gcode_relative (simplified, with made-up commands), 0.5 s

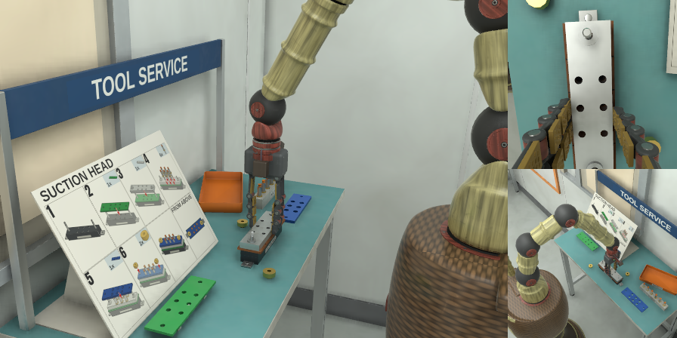R 524 -71 60, -1 0 -100, 99 11 -1, 46. Base. Camera 45 985 605, 41 -85 -34, -90 -44 3

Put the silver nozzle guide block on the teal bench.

G91 G1 X0.0 Y0.0 Z0.0 A0.0 B0.0 C0.0 S37.7
